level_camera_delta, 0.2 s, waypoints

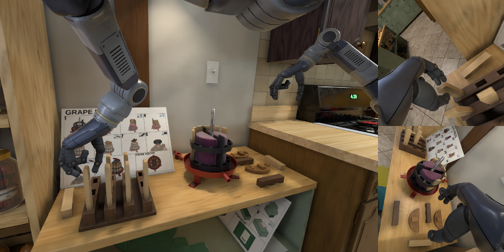R 386 40 719, 0 100 0, -99 0 13, 69, tips 15 4 124, 24 89 126, 6 88 125, -10 40 66, -21 39 59. L -257 225 426, 0 100 1, 94 0 35, 24, tips 15 -27 124, 23 -66 125, 7 -66 125, -10 -41 66, -21 -39 59. Base. Camera 383, 1 23 97, 100 -4 0

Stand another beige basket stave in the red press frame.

R500500500500499500500t500500500i500500500m500500500r500500500l500500500 L500500500499499499492t500496500i500504500m500503500r500500500l499500499 B500499500
